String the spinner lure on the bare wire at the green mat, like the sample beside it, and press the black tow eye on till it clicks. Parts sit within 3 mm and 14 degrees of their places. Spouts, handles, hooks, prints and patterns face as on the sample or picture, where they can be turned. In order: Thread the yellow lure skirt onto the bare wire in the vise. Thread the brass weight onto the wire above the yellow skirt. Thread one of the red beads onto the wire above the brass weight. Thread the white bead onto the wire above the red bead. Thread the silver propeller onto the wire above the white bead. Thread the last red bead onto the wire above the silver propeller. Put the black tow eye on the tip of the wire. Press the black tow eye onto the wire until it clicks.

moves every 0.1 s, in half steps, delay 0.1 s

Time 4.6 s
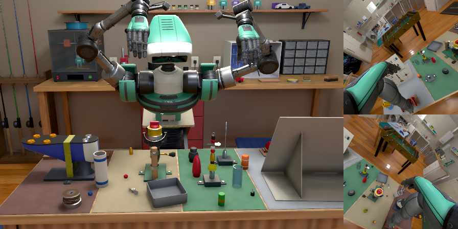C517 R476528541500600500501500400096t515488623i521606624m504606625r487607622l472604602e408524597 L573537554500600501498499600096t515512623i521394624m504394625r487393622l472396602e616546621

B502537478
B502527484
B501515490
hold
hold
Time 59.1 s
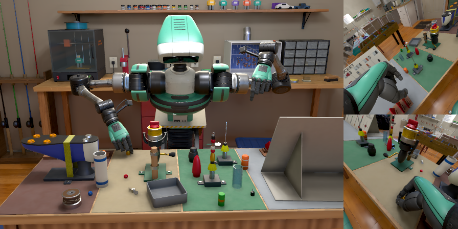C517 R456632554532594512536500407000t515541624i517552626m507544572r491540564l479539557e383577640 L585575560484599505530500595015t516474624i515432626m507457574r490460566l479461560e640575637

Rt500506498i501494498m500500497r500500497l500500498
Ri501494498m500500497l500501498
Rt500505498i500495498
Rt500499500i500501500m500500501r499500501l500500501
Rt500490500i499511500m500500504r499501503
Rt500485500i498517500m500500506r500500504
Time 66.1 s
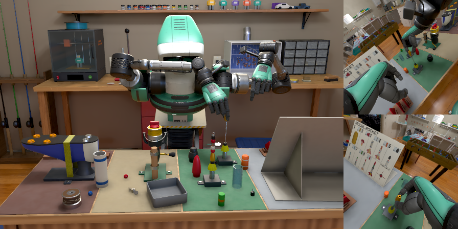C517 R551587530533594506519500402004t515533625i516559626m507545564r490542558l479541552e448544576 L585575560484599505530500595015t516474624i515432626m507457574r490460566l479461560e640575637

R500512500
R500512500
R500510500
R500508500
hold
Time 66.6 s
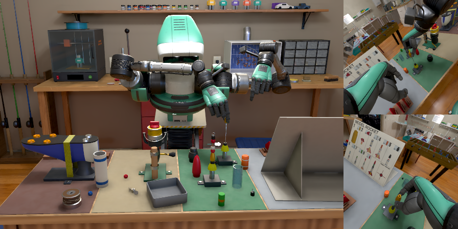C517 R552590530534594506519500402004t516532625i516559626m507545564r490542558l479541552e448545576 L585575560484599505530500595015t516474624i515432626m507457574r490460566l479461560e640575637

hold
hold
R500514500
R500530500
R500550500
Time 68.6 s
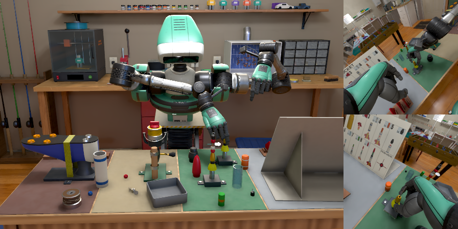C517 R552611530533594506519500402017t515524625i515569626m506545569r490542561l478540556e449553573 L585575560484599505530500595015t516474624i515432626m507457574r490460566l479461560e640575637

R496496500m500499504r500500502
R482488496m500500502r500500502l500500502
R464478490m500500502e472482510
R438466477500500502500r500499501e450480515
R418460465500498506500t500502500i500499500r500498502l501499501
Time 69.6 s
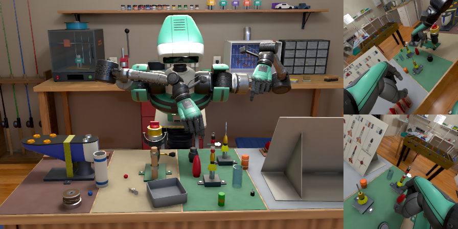C517 R523599516526596506523500403017t515525624i515570626m506543574r490540566l479539560e431551578 L585575560484599505530500595015t516474624i515432626m507457574r490460566l479461560e640575637

R403464445498494510500
R403464445496494510500
R401466445496494512500e476500514
R401464447496496512500e482496512
R401464451498496510500e484496512
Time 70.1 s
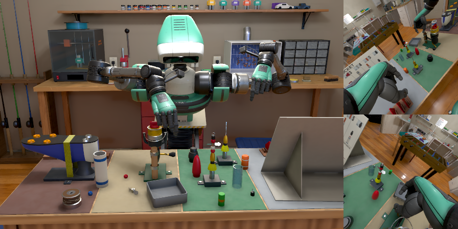C517 R498590502517598504528499404016t515525624i515569625m506543574r490540566l479539560e422552582 L585575560484599505530500595015t516474624i515432626m507457574r490460566l479461560e640575637

R397466459498494510500
R394464467496494512500
R392466481496494512500
R400470501498496510500
R412484523498496508500
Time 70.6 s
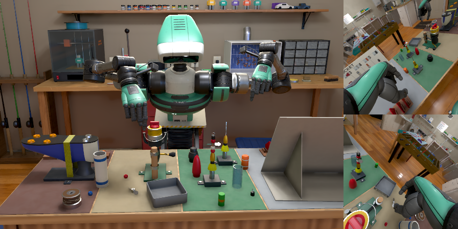C517 R472582494508600502532500405016t515525624i515569625m506543574r490540566l479539560e417552585 L585575560484599506530500595015t516474624i515432626m507457574r490460566l479461560e640575638

R430508535
R446546535498498504500
R462580526e454528531
R478604516e468534522
R490614508e478536512
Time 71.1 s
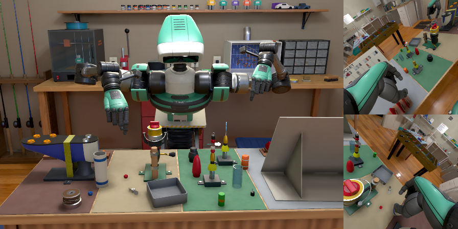C517 R457591501504600501533500406016t515525624i515569625m506543574r490540566l479539560e404556594 L585575560484599505530500595015t516474624i515432626m507457574r490460566l479461560e640575638

R498618504e486538504
R500618502e492538498
R502610500e496534496
R500598500
R500572500
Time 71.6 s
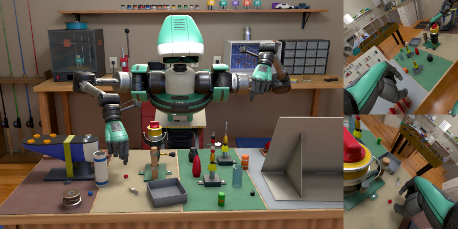C517 R456620502504600501534500406016t515525624i515569625m506543574r490540566l479539560e401565595 L585575560484599505530500595015t516474624i515432626m507457574r490460566l479461560e640575637

R500546500
R502520500
R500504500500500502500
hold
R500498500
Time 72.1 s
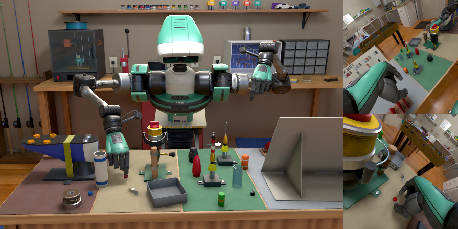C517 R456628502503600501534500406016t515525624i515569625m506543574r490540566l479539560e401568595 L585575560484599505530500595015t516474624i515432626m507457574r490460566l479461560e640575637

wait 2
Rt500499500i500501500
R502502502
R504506502
R504510502
R504510502
R502510502
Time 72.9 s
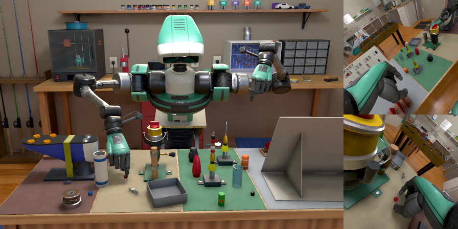C517 R457629502503600501534500406017t515524624i515569625m506543574r490540566l479539560e401569594 L585575560484599505530500595015t516474624i515432626m507457574r490460566l479461560e640575637

R502510502
R500512500
R500512500
R500512500
R500510500
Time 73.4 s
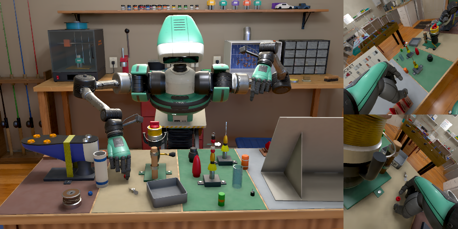C517 R457632502503600501534500406017t515524624i515569625m506543574r490540566l479539560e401570594 L585575560484599505530500595015t516474624i515432626m507457574r490460566l479461560e640575637

R500500500
hold
hold
hold
hold
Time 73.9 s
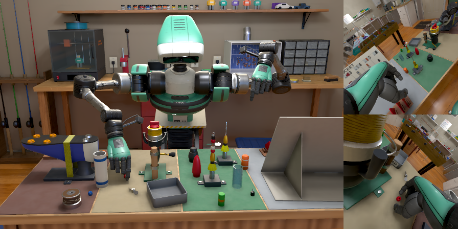C517 R457633502503600501534500406017t515524624i515569625m506543574r490540566l479539560e401570594 L585575560484599505530500595015t516474624i515432626m507457574r490460566l479461560e640575637

Ri499501500
hold
R498498500
hold
Rt500504500i500496500
hold
R500498500i500496500
Rt500503500i500496500
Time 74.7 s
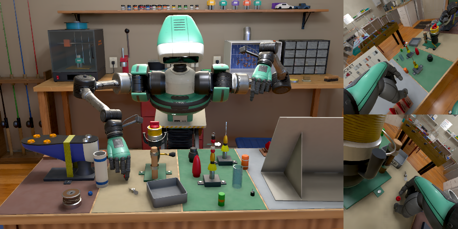C517 R457633502503600501534500406013t515527624i515567625m507543574r490540566l479539560e401570594 L585575560484599505530500595015t516474624i515432626m507457574r490460566l479461560e640575637

Rt500503500i500496500
Rt500503500i501496500
Rt500503500i501496500
Rt500503500i501496500
Rt500503500i500496500
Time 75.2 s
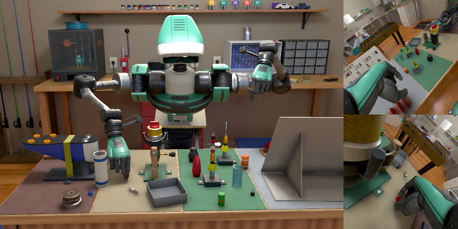C517 R457632502503600501534500406006t515531624i516561625m507543574r490540566l479539560e401570594 L585575560484599505530500595015t516474624i515432626m507457574r490460566l479461560e640575637

Rt500503500i500496500
Rt500501499i500498499
Rt500505499i501494498m500500498r500501498l500500498
Rt500506498m500500497r500500497l501500497
Rt500507498i501494498m500500497r500500497
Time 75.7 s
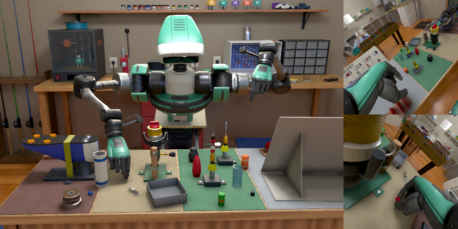C517 R457632502503600501534500406004t515532624i516558625m507543574r490540566l479539559e401570594 L585575560484599505530500595015t516474624i515432626m507457574r490460566l479461560e640575637

Rm500500497r500500497l501501497
Rm500500497r500500497
Rm500500497r500500497l500500498
Rm500500497r500500497l500500498
hold
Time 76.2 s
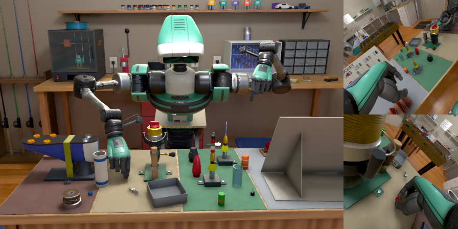C517 R457632502503600501534500406002t515533624i516558625m507544569r490540560l479540555e401570594 L585575560484599505530500595015t516474624i515432626m507457574r490460566l479461560e640575637

R500498500m500500497r500501498l500501498
R500494500
R500488500
R500476502m500501499r499501499
R500458502
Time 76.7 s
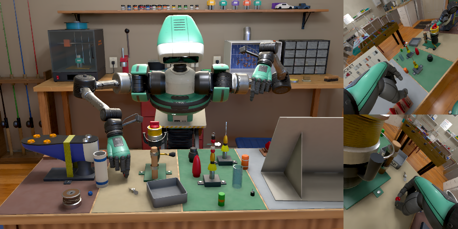C517 R457631502503600502534500406002t515533624i516558625m507544565r490541558l479541552e401570594 L585575560484599505530500595015t516474624i515432626m507457574r490460566l479461560e640575637

R500426500
R500400500
R502384500
R508382496e512460496
R520386486e524456486
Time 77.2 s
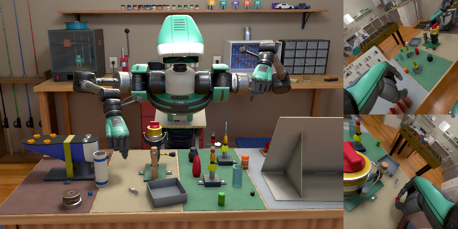C517 R457610502503600501534500406003t515533624i516558625m507545565r490542558l478541552e401564595 L585575560484599505530500595015t516474624i515432626m507457574r490460566l479461560e640575637

R534400476e538458472
R554430467500502500500e550470461
R570460465e559476455
R590482477500504500500e561478459
R606488497500506500500
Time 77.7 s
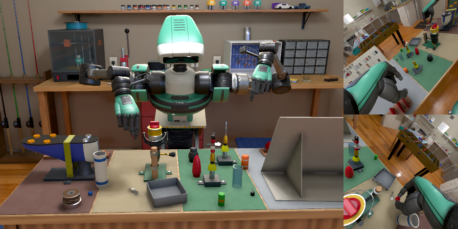C517 R469591495503600502533500405003t515533624i516558625m507545565r490542558l478541552e411556588 L585575560484599506530500595015t516474624i515432626m507457574r490460566l479461560e640575637

R616492521498506500500
R616494537498506500500
R611494549500506500500
R607492553500506500500
R605492557500506500500
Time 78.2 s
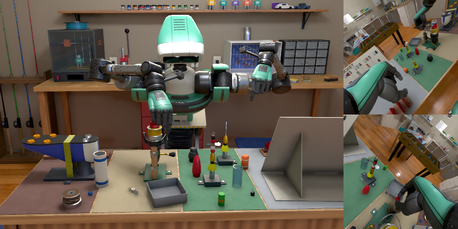C517 R497590502503600501528500404003t515533624i516558625m507545565r490542558l478541552e424550582 L585575560484599506530500595015t516474624i515432626m507457574r490460566l479461560e640575637

R605490561e554468491
R605490561500504498500e560466493
R605492561500506500500
R605494561500506500500
R605490559500506500500
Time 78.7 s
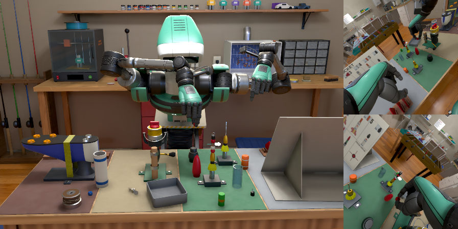C517 R524588517503600501523500403003t515533624i516558625m507545565r490542558l478541552e438543579 L585575560484599506530500595015t516474624i515432626m507457574r490460566l479461560e640576637

R599492557
R587494551500504500500
R566496539500504498500
R542496525
R518496510
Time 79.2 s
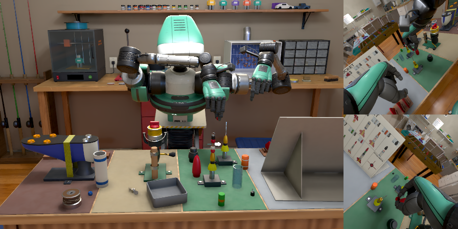C517 R545586529504600501519500402003t515533624i516558625m507545565r490542558l478541552e455539579 L585575560484599505530500595015t516474624i515432626m507457574r490460566l479461560e640575637

R504498504500500500500
hold
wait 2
R510500500
R520502502
R528504502
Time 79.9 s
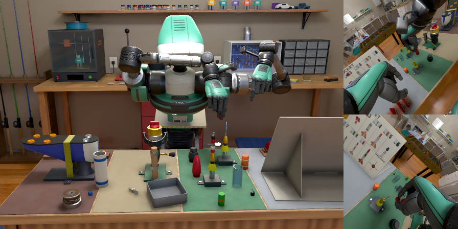C517 R547586529504600501519500402003t515533624i516558625m507545565r490542558l478541552e458538579 L585575560484599505530500595015t516474624i515432626m507457574r490460566l479461560e640576637

R526504502
R516504502
R508506502
R502510500
R500514500
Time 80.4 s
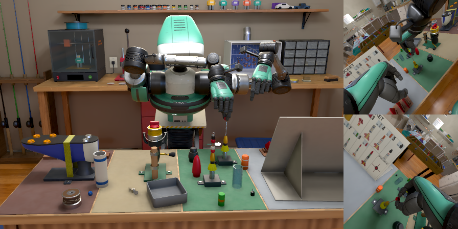C517 R552587530504600501519500402003t515533624i516558625m507545565r490542558l478541552e463539579 L585575560484599505530500595015t516474624i515432626m507457574r490460566l479461560e640576637

R500522502
R500530502
R500546500
R500556500
R500550500
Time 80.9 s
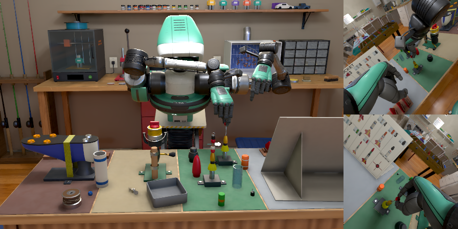C517 R552594530504600501519500402003t515533624i516558625m507545565r490542558l478541552e463541577 L585575560484599505530500595015t516474624i515432626m507457574r490460566l479461560e640576637

R498536500t501505499i501496499
R500522500t500502500i500499500
R500516500t500499500i500501500
Rt500499500i500501500
Rt500498500i500502500
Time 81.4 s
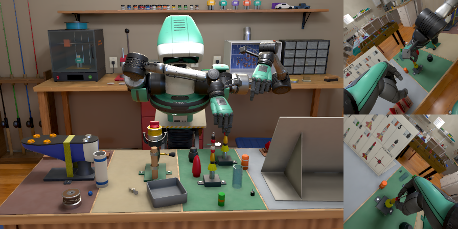C517 R552603530504600501519500402004t515533624i516559625m507545565r490542558l478541552e463544576 L585575560484599505530500595015t516474624i515432626m507457574r490460566l479461560e640576637

Rt500497500i499502500
Rt500494500i499506500m500500501r500500501l500500501
R500500502t500495500i499506500m500500502r500498503
Rt500497500i500505500m500497505r500499506l501497503
R498500500i500503500m500498505l501499505
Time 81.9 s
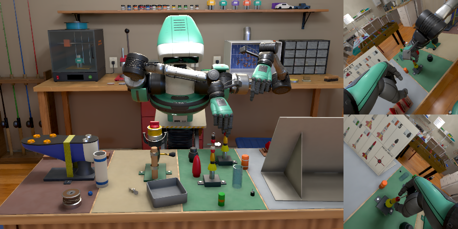C517 R552603530504600501519500402013t515527624i515565625m507545566r490541559l478541553e463545576 L585575560484599505530500595015t516474624i515432626m507457574r490460566l479461560e640576637

R488492498m500500503r500500504
R474484498m500500502l500500503
R452480505500506500500m499500502r500500502l500500502
R430484515500512502500t500499500i500501500
R414496531500522502500m500500502
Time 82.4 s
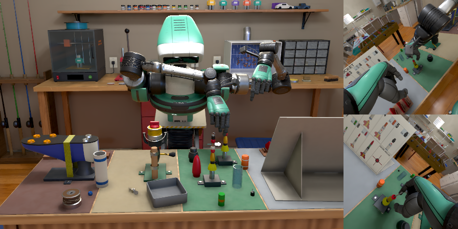C517 R545601530504600500517500401014t515526624i515568625m506543572r490540565l479539559e455542577 L585575560484599505530500595015t516474624i515432626m507457574r490460566l479461560e640576637

R405508545502528502500
R401516555502532502500m500501502
R401518557502532504500
R399520557502532504500
R399520557502532504500
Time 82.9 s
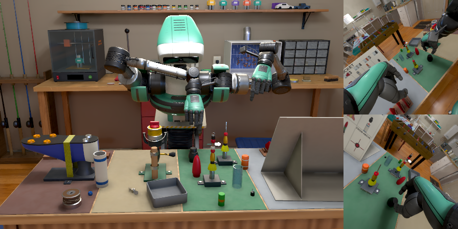C517 R524603541503600500495500400016t515525624i515569625m506543574r490540566l478539559e441538581 L585575560484599505530500595015t516474624i515432626m507457574r490460566l479461560e640576637

R397520553502534502500
R397520549502534504500
R393520541502536504500
R392520533502536504500
R388522521504536504500e432512539
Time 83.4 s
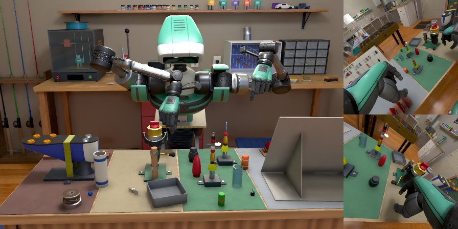C517 R499608553501600500467501406016t515525624i515569625m506543574r490540566l478539559e424538588 L585575560484599505530500595015t516474624i515432626m507457574r490460566l479461560e640576637

R386522511504536504500e431516543
R386520499502536504500e433522543
R388520489502536504500e435528543
R390520477502536502500e443528543
R390522467502536502500e454534537
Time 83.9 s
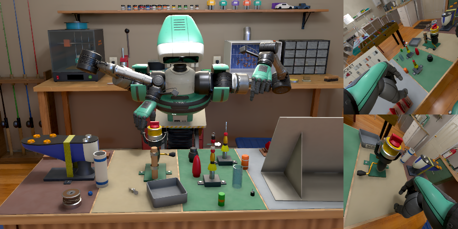C517 R471613555500600502440502420016t515525624i515569625m506543574r490540566l478539559e407543598 L585575560484599505530500595015t516474624i515432626m507457574r490460566l479461560e640575637

R393518459500534504500
R395518455500534504500
R397518453500534504500
R397520451502534504500
R399520451502532504500
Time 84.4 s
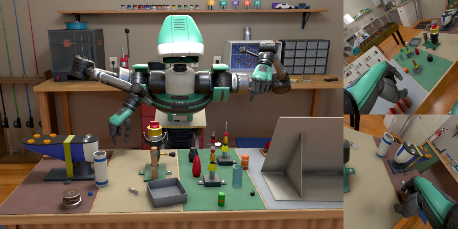C517 R442619544499600504418501443016t515525624i515569625m506543574r490540566l478539559e396553607 L585575560484599505530500595015t516474624i515432626m507457574r490460566l479461560e640575637

R401518451500530502500e494514504
R415520459500526502500e492520502
R432524469500522502500e494526496
R458532481500514502500
R480534490
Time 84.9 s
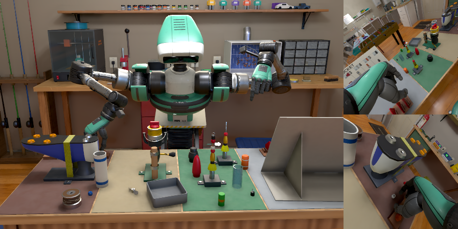C517 R422624535499600506408501462016t515525624i515569625m506543574r490540566l478539559e394557608 L585575560484599505530500595015t516474624i515432626m507457574r490460566l479461560e640575637

R496522496
R500510500
hold
hold
hold
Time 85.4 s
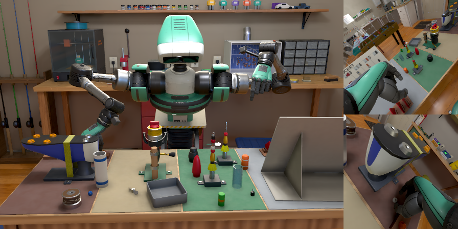C517 R419629534498600505407500464016t515525624i515569625m506543574r490540566l478539559e394559607 L585575560484599505530500595015t516474624i515432626m507457574r490460566l479461560e640575637

R502500500t500499500i499501500
R504504500
R506508502
R504510502
R504510500
R502510500
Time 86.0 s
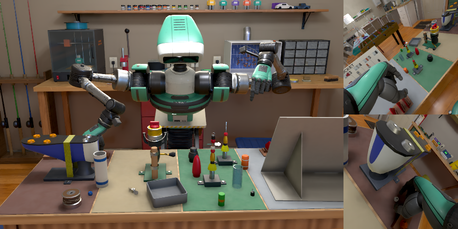C517 R420630534498600505407500464017t515524624i515570625m506544574r490540566l478539559e394559606 L585575560484599505530500595015t516474624i515432626m507457574r490460566l479461560e640575637

R502510500
R500512500
R500512500
R500510500e498516500
R500500500e498500498
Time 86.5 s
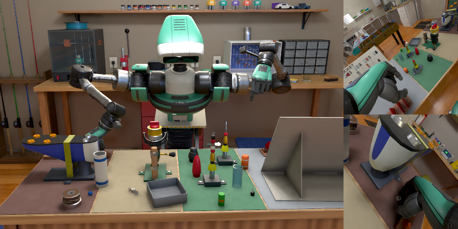C517 R421633534498600505407500464017t515524624i515569625m506544574r490540566l478539559e395560605 L585575560484599505530500595015t516474624i515432626m507457574r490460566l479461560e640575637

hold
hold
R500500502i500499500
hold
hold
R500498502
